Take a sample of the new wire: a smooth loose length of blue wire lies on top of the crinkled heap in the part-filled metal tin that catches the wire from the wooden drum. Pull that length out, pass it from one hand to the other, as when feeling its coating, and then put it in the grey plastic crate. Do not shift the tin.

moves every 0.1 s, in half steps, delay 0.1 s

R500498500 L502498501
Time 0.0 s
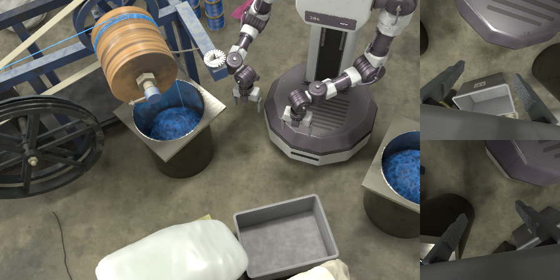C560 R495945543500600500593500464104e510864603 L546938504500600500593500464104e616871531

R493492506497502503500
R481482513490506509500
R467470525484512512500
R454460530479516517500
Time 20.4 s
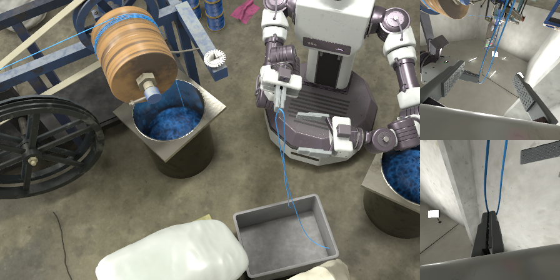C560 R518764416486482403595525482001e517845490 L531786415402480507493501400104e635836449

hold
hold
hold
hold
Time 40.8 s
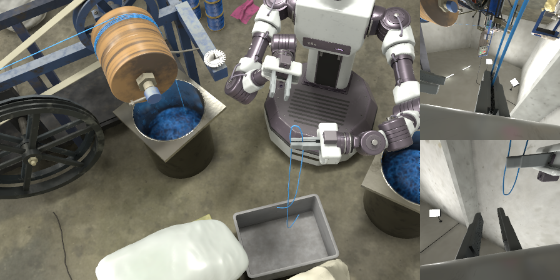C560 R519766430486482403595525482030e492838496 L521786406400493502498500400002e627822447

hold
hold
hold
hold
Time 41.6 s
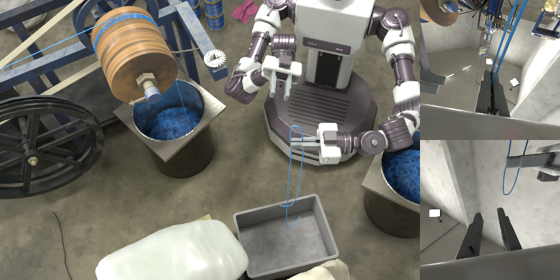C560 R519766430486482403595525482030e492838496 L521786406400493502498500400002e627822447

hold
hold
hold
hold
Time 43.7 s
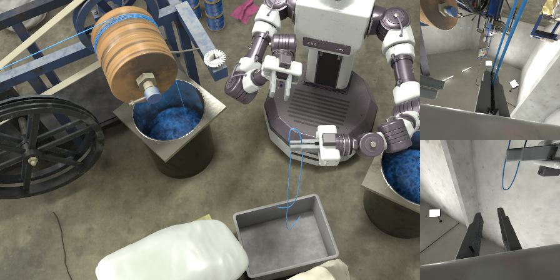C560 R519766430486482403595525482030e492838496 L521791406400496502498500400002e627824447

L491600496500500480500
L493602497499500478500
L492604499498500475500
L494604499499500473500
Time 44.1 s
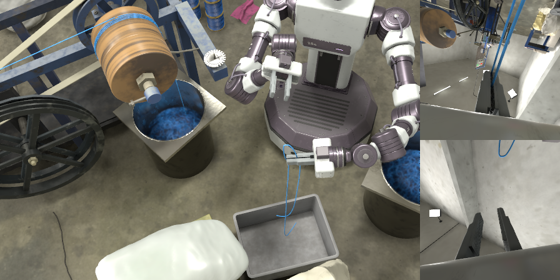C560 R519766430486482403595525482030e492838496 L519814404401511502498500400002e627828447

L494608499500500471500
L493608501500500470500
L492610503499500469500
L494610504499500467500
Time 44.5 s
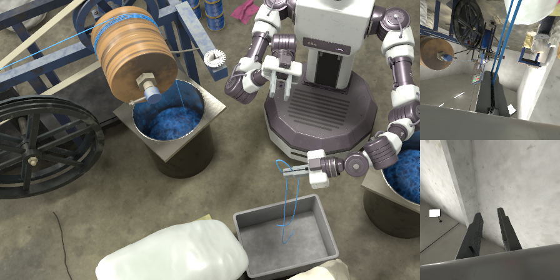C560 R519766430486482403595525482030e492837496 L517834404404528502498500400002e625829447

L498610504498500466500
L500610504497500468500e470492500
L502608505496500470500
L506608507493500471500
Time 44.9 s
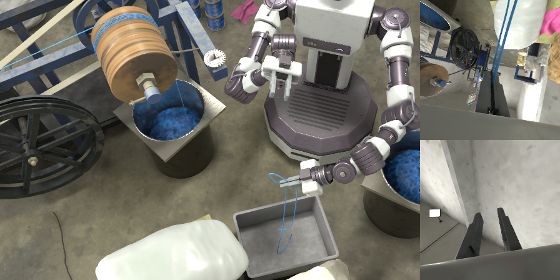C560 R519766430486482403595525482030e492837496 L516861404415552502497499400002e619828448

L507608510491500470500
L510608511491500472500
L510606511490500474500
L512606512490500474500
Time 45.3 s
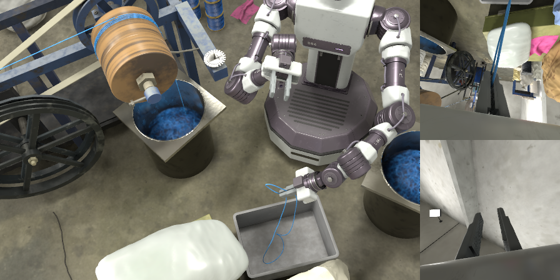C560 R519766430486482403595525482030e492837496 L518884406427568499496494400002e614833449

L514602513487500475500
L516604514486502476500
L517600512486502476500
L518600514486502476500
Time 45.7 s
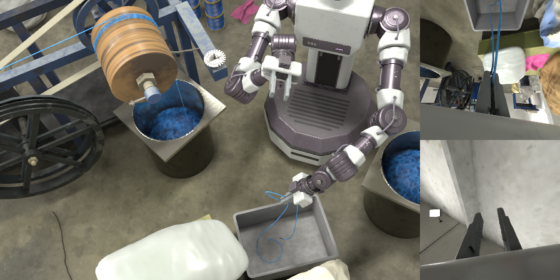C560 R519766430486482403595525482030e492837496 L521907408440580493493486401002e609840452

L518598514486502478500
L519596515485502480500
L520594513485502480500
L520594513485502480500
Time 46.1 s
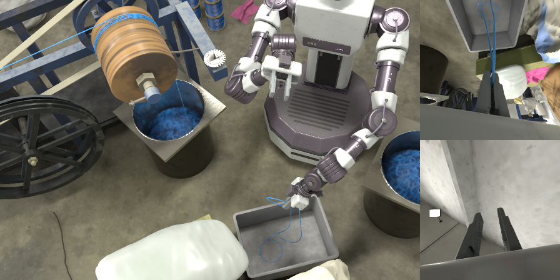C560 R519766430486482403595525482030e492837496 L525928410453587485489478403002e605848456

L519592515485502480500
L519590515485502480500
L520588513484502482500
L520582513486504483500
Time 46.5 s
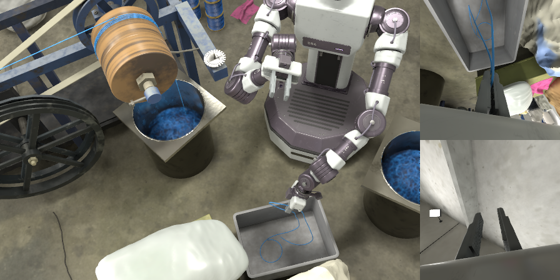C560 R519766430486482403595525482030e492837496 L528948413466591477483470406002e599857462

L518568513487502485500
L511546509489502491500
L506524505
L504506502
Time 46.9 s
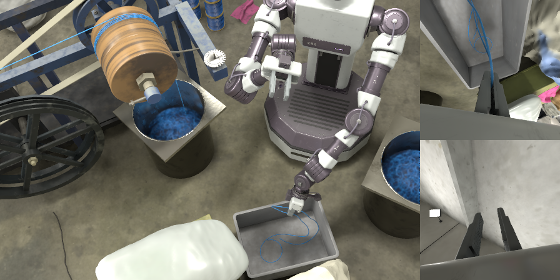C560 R519766430486482403595525482030e492837496 L531961415473592470478464409002e594862468

hold
hold
hold
hold
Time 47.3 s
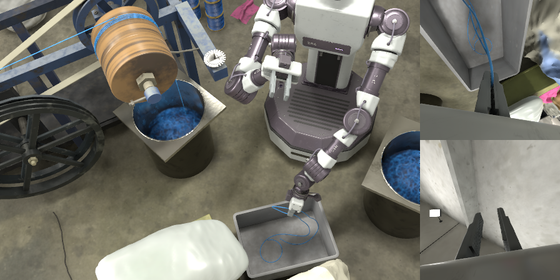C560 R519766430486482403595525482030e492838496 L532962415473591469478463410002e593862468

hold
L504496502
hold
hold
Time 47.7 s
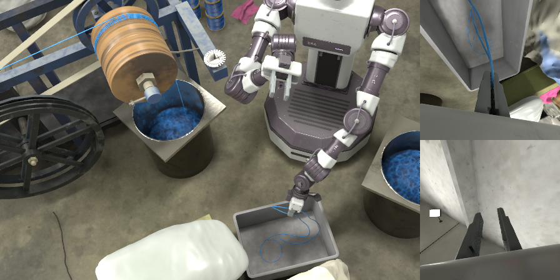C560 R519766430486482403595525482030e492838496 L532962415473591469478463409002e594862467

hold
hold
R503500503
R503504503 L501502503
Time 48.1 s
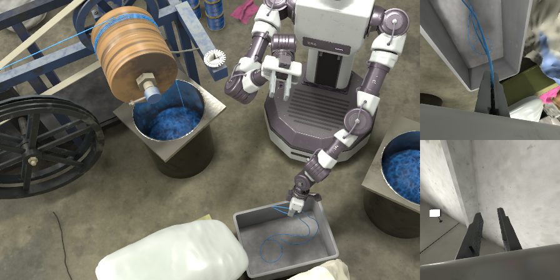C560 R519766430486482403595525482030e492838496 L532961415473591470478463409002e594862467

R503514503e515526496 L501512503e486510502
R503526503e518540495 L501524503e488524501
R504538502e512548497 L501536503e489538504
R503546503e499548502 L502546501e481544513
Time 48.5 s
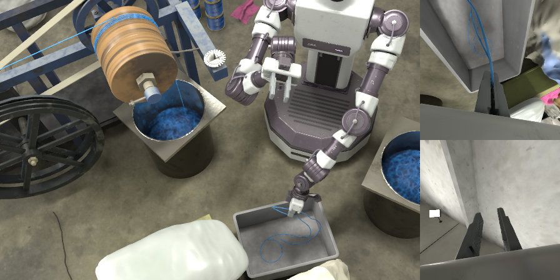C560 R519771430486482402595525482030e492843496 L532966415474592470478464409002e593866468

R502548505e501552503 L501546503500500500500e484546512
R502544505e504552500 L502542501e488546508
R505542504e510552498 L501540503e494546504
R504544502e508552497 L501542503e493546506
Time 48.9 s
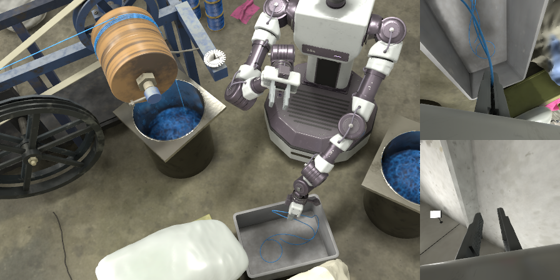C560 R519780430486482403595525482030e491851497 L532975415474592470478464409002e591874469

R504540502e511550496 L501538503e497544503
R503540503e510548498 L502538501e497544503
R503542503e507550499 L504542502e493546506
R503540503e508550497 L503540503e494544504
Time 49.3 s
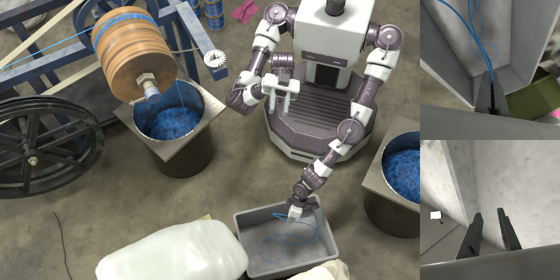C560 R519789430486482403595525482030e491860496 L532984415474592470478464409002e591883469

R503538503e510548498 L501536503e497542501
R505540504e510548498 L502536501e495542502
R504542502e508550497 L502538501e494542504
R502542501e508550497 L501538503e495544502
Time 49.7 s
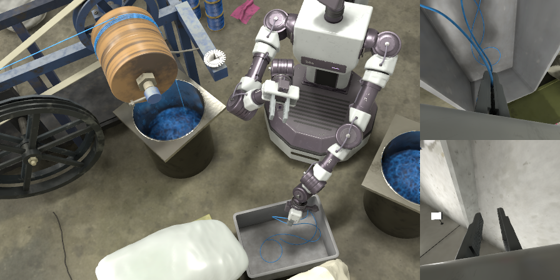C560 R519798430486482403595525482030e491869496 L532993415474592470478464409002e591892469

R503540503e508548497 L501538503e497544503
R503536503e511546496 L502534501e501542498
R503526503e517540492 L502524501e509536491
R503512503e517526492 L502510501e507520494
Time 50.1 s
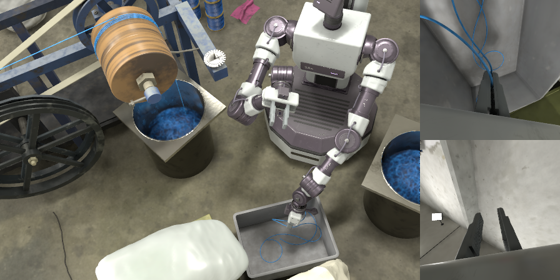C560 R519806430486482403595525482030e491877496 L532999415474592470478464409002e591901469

hold
hold
R501502503500500500500
R502502501
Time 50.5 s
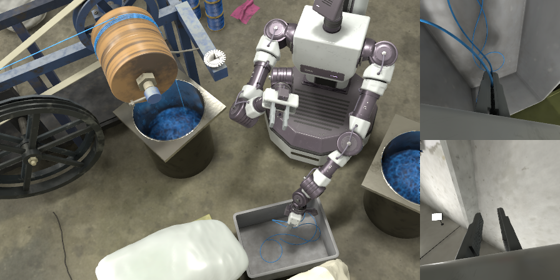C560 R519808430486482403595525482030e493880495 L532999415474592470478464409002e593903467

hold
hold
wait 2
L501498503
L501498503500500500540
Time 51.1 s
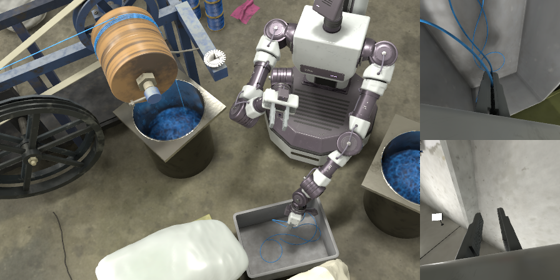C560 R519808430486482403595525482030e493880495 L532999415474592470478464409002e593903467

L501498503500500500540
L501498503500500500540
hold
hold
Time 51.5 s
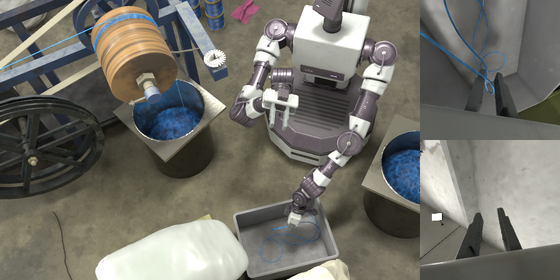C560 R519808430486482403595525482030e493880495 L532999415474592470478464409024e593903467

hold
hold
hold
L502494501
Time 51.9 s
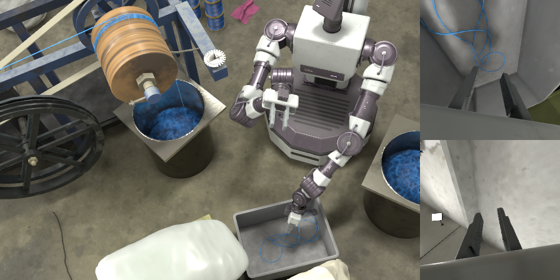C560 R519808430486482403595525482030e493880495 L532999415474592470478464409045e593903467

L508474508
L515448515
L523422523
R503498503 L523404528
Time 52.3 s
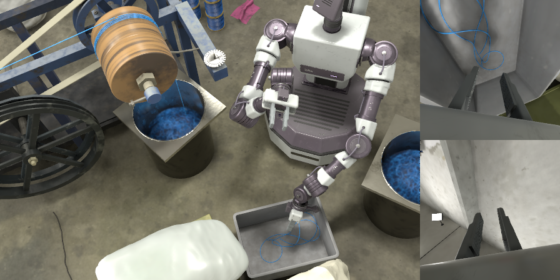C560 R519808430486482403595525482030e493880495 L534996417474592470478464409045e600901463

L523396528
L520400524
L516420518e525460478
L510442511
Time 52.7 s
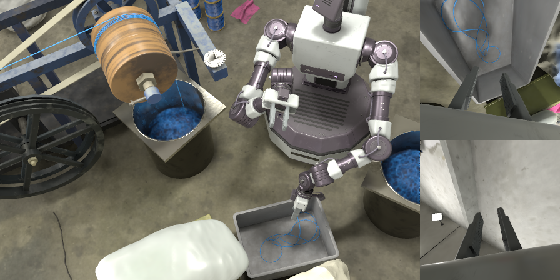C560 R519808430486482403595525482030e493880496 L538974422473591469478463410045e616892454

L506468507
hold
hold
hold
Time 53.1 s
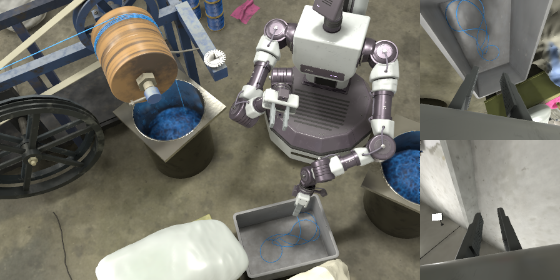C560 R519808430486482403595525482030e493880496 L539971423474592470478464409045e617889453

hold
hold
hold
hold
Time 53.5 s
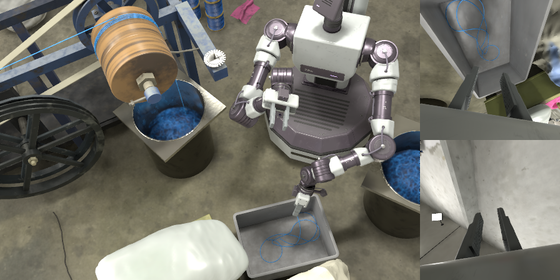C560 R519808430486482403595525482030e492880496 L539970423474592470478464409045e616889453

hold
hold
hold
hold
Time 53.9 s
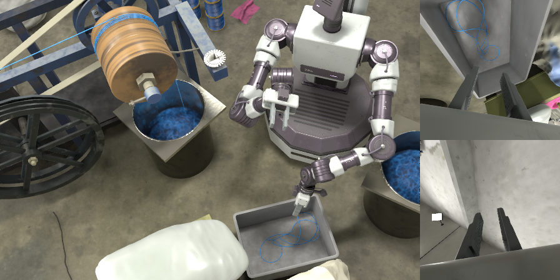C560 R519808430486482403595525482030e492880496 L539970423474592470478464409045e616889453

done
